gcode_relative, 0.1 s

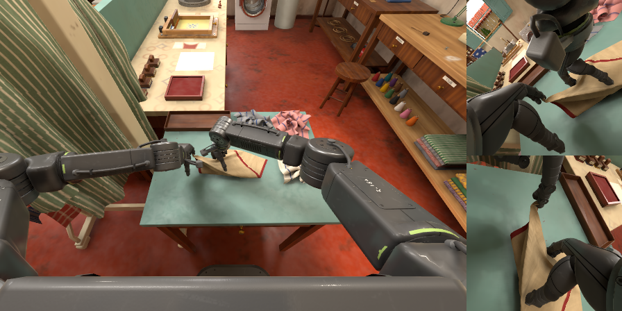R 521 51 828, -34 -20 -92, 79 46 -40, 68, tips 12 -1 104, 20 80 105, 5 80 105, -8 34 56, -18 33 50. L 488 158 888, 0 0 -100, -100 1 0, 75, tips 12 5 105, 20 -83 106, 5 -83 105, -8 -34 55, -18 -33 50. Base. Head 0 54. Camera 127 2 1440, 58 0 -82, 0 -100 0

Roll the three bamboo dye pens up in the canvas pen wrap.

T1 G91 G1 X0.2 Y-2.0 Z1.1 A0.0 B0.0 C0.0 S68.0
T2 G91 G1 X0.0 Y0.0 Z0.0 A0.0 B0.0 C0.0 S75.1
